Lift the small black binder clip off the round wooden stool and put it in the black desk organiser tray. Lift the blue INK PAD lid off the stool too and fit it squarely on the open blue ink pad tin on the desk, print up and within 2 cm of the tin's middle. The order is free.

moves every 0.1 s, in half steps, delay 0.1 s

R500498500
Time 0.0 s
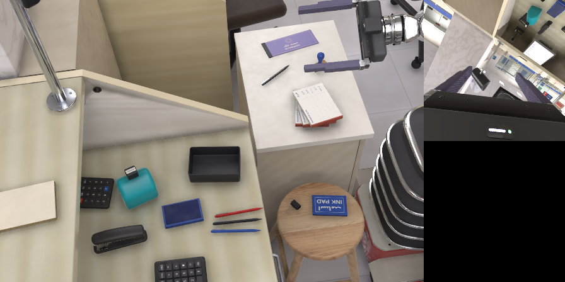C553 R531717480400508500503542409128

R500506500
R499518502
R499538504500502500500
R498556506498506499500
R497576508495510496500
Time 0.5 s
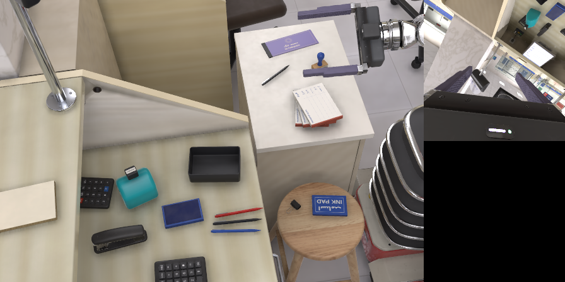C553 R531725481400508502502542409128

R496590509489512495500
R497600510482514494500
R499606509478518493500
R499608509471524492500
R500608510466528492460
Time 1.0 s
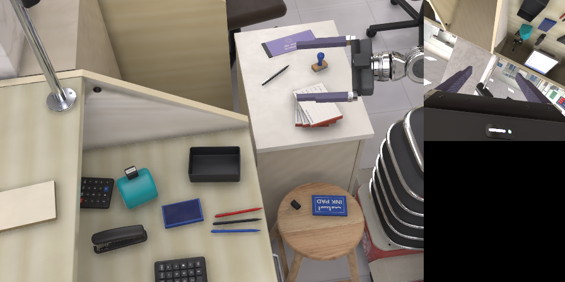C553 R530749483402514513492528404128

R502608511463532493460
R502610511460536491460
R502610511458540489500
R503612510457544488500
R505612511452550487460
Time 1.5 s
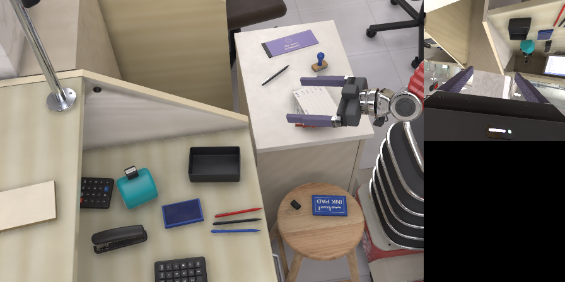C553 R531778486412530536461495408117

R507612510451554486460
R509614509447556484460
R511616505444558482463
R512614504443558480500
R513614499439558478500
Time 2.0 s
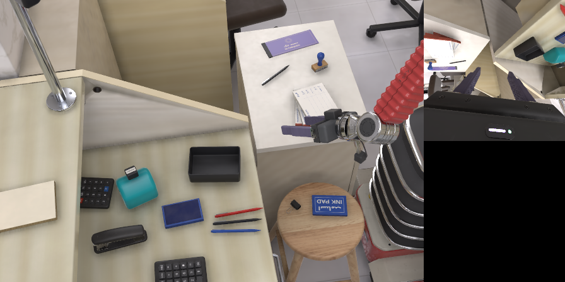C553 R533809488442562553420468449075

R512612497438558480500
R513608492438556480500
R510602490439554482500
R507594490442552488500
R507590490445550490500
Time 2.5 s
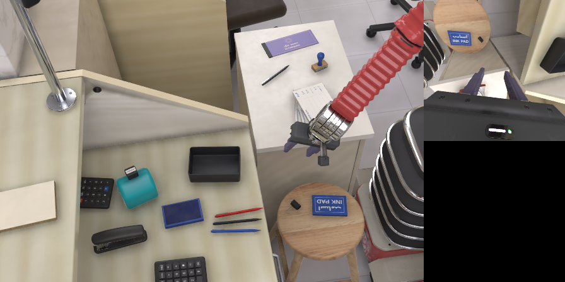C553 R536841487481595526405475521058

R505588489450548493500
R503588490454546496500
R503592492460546498500
R501596496468544499500
R501600496477538501500
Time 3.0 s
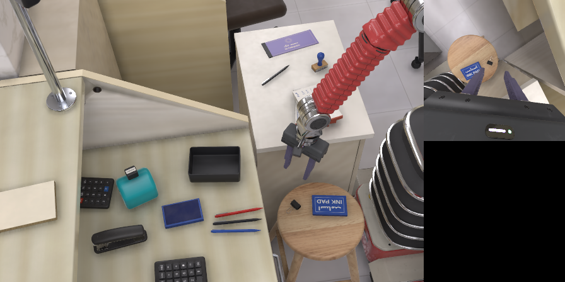C553 R536866484488599495424495565058

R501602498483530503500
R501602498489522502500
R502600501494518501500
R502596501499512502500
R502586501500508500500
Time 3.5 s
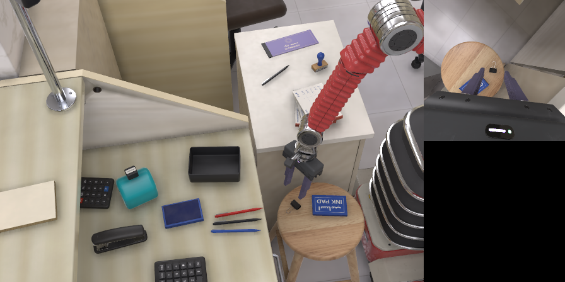C553 R536893484486598489440500580058

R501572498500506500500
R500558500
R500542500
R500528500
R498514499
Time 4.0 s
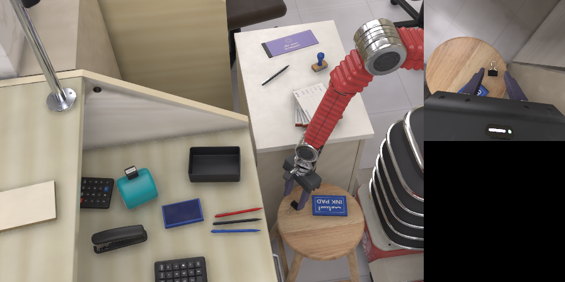C553 R536908484486598490442500581058

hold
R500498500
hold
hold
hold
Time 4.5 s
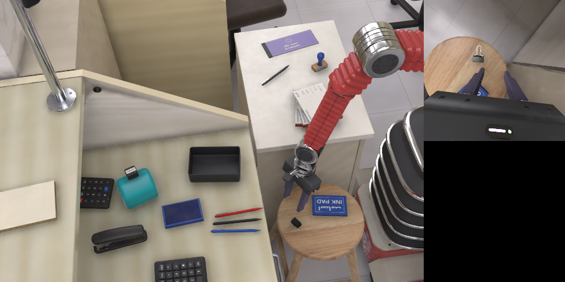C553 R536909484486598490442500581058

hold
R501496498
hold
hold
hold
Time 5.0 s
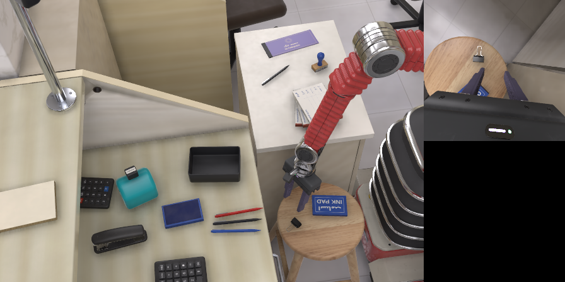C553 R536909484486598490442500581058

R502494497503500500500
R501492491504500501500
R502492487505502506500
R502492484507502510500
R499490487508502513500
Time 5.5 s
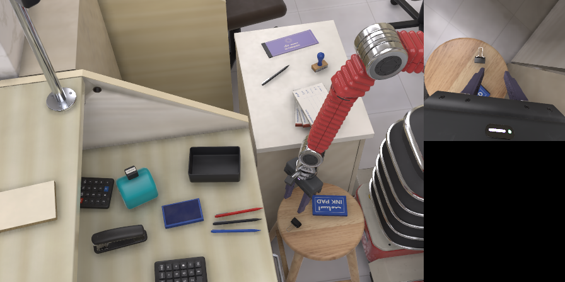C553 R536908482482598494443495582058

R498492486502502514500
R500492480498502513500
R503492480497502515500
R500492483495500516500
R499494482490498517500
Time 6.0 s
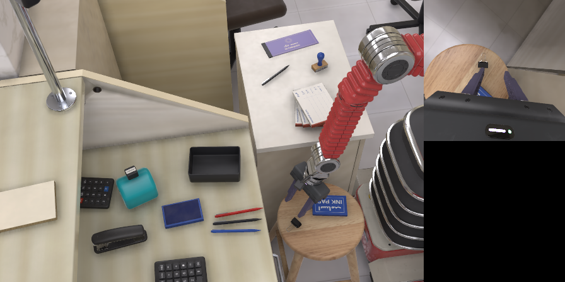C553 R536906477469595494445487583058

R498494479486494519500
R500494476483492520500
R502494470476488520500
R502498467467486518500
R503502472468488514500
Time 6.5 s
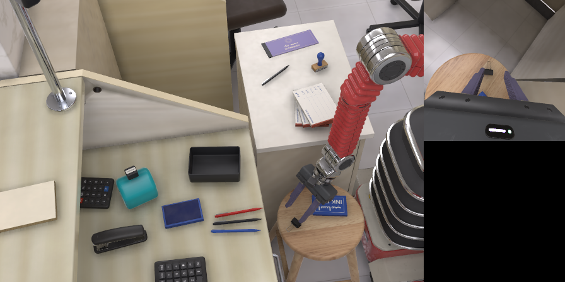C553 R536905471456587477441492580058

R504506481475490511500
R503506490485494507500
R501506496
R498500499498500503500
R500498500499500502500
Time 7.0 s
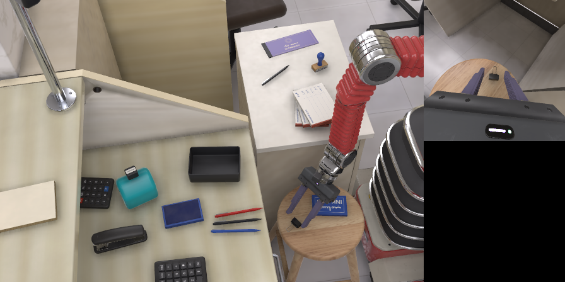C553 R536907467452579461437500577058

hold
R499498502
R499502502
R499512502
R499524502
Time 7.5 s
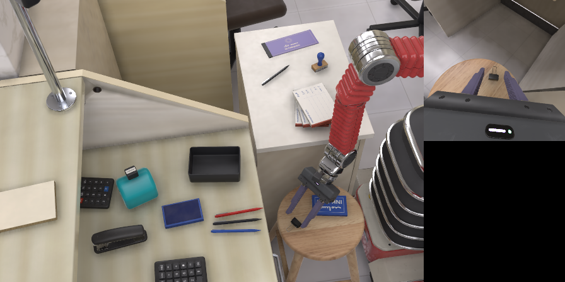C553 R536908467452578461437500577058

R500526503
R500520503
R500510500
hold
hold
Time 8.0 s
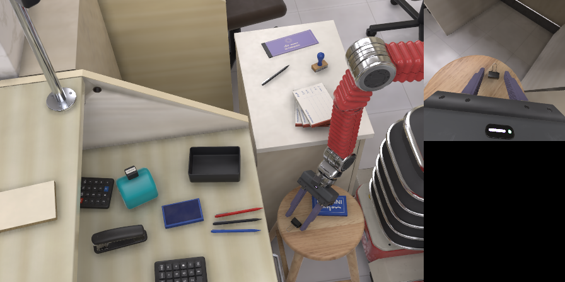C553 R536913467452578461437500577058

R502498501500500500460
R502498501500500500460
R500498500500500500460
hold
hold
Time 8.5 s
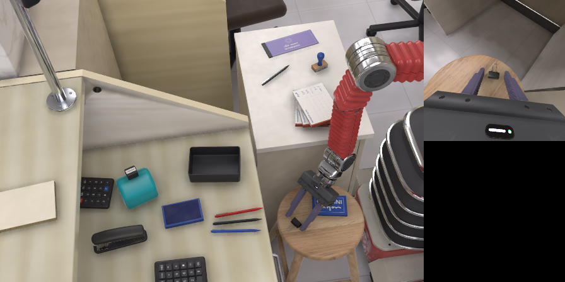C553 R536913467452579461437500577052

R502496501500500500460
R502496501500500500460
R500498500500500500465
hold
R500498500
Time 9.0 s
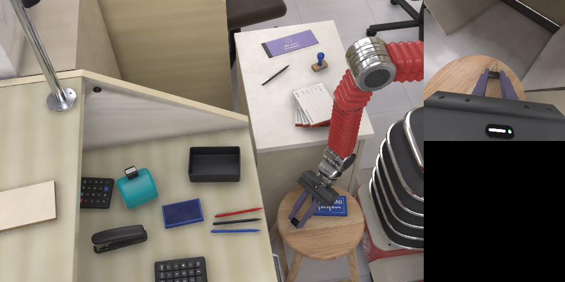C553 R536913467452579461437500577030

hold
hold
R500480500
R500460500
R500432500500502497500
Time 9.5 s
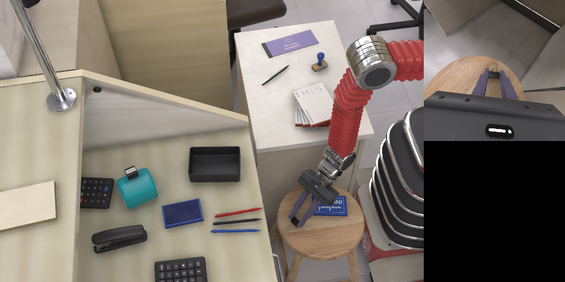C553 R536911468452579461437500577030

R500410500500504497500
R497390500498506496500
R494380501498508496500
R490374503498510496500
R488372503498514496500
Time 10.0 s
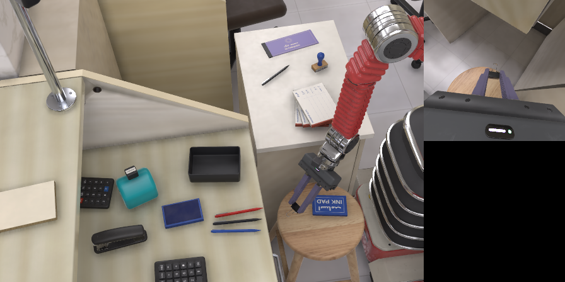C553 R535885468452579463441502581030

R483374503499516494500
R480374503501518496500
R475376504501520498500
R471376506501520498500
R461378509500522500500
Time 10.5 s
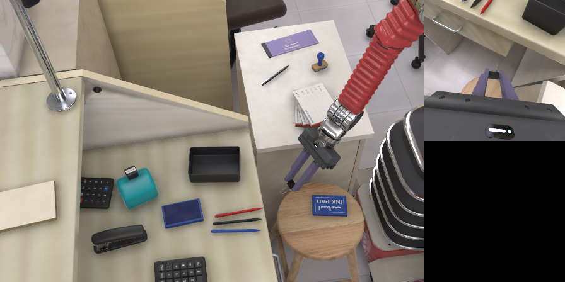C553 R529849469448581472457504590030

R454380509502524501500
R444384509502526504500
R435388512501526506500
R421398514500526507500
R408410514500524507500
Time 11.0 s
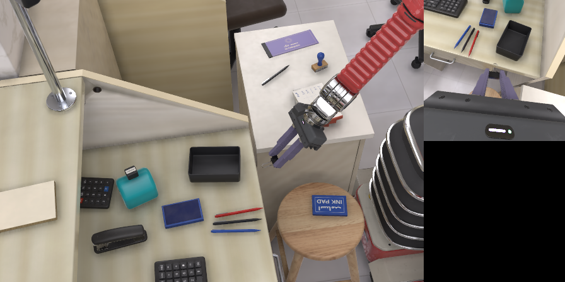C553 R513820472440579485479502598030

R392430515500522507500
R381450520501520508500
R381480520501518508500
R388504517500514507500
R405520515501510506500
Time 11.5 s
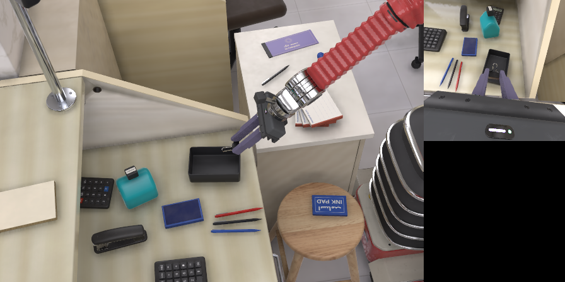C553 R487811475435576496495501600030

R428526514502506504500
R451524509503504502500
R469520505
R486508502
hold
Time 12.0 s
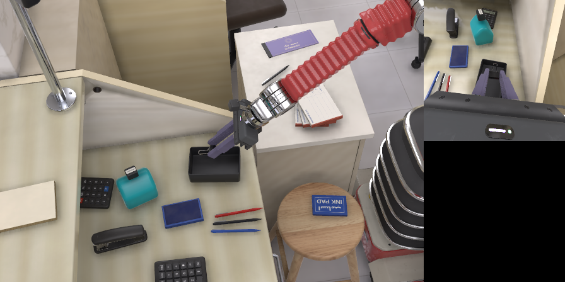C553 R472817477434575500500500600030

hold
hold
R501514496
R501532491
R501550491
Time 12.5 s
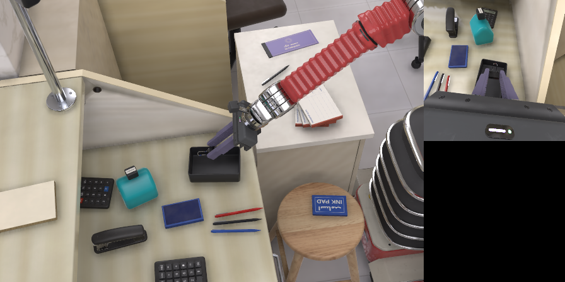C553 R472821477434575500499500600030

R502558494
R501558496499498502500
R500548497
R500534500
R500520500500500500511
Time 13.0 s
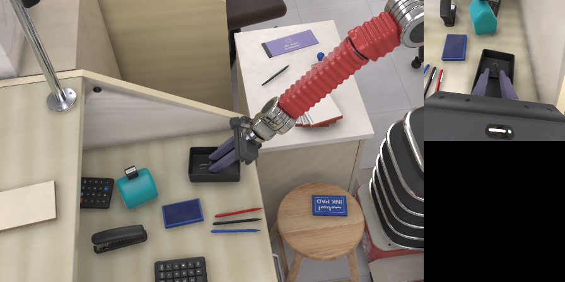C553 R472834475433575499499500600030

R502510501
hold
hold
hold
hold
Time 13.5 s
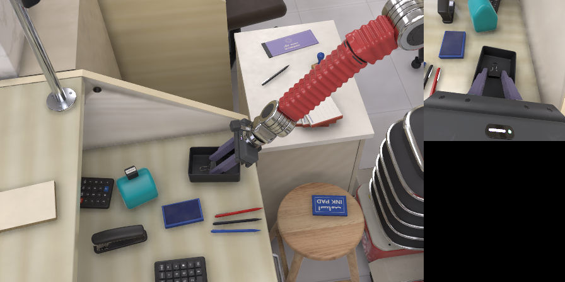C553 R472836476433575499499500600041

hold
R502478501
R503456500500500503500
R512430501499502504500
R526414502499502504500
